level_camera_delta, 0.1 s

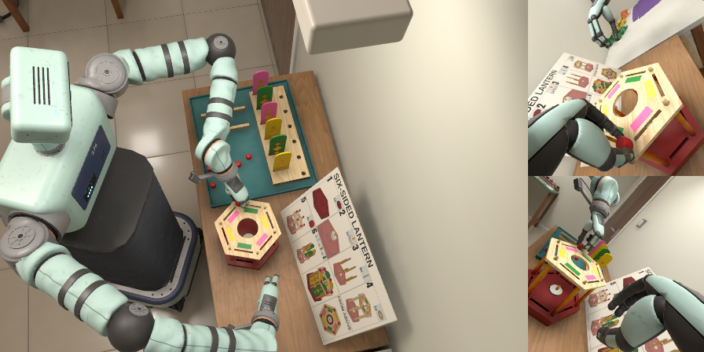R 30 1239 205, 5 95 32, 29 -32 90, 25, tips 13 21 104, 18 58 105, 3 59 105. L -53 1274 459, 0 100 0, -73 0 68, 7, tips 13 -25 105, 13 -52 106, 5 -37 58. Base. Camera 1439, 1 92 39, 100 -2 0

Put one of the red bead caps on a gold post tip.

R500500500500500500501t500500500i500500500m500500500 L500500500500500500493t500497499i500503499m500500501 B500500500
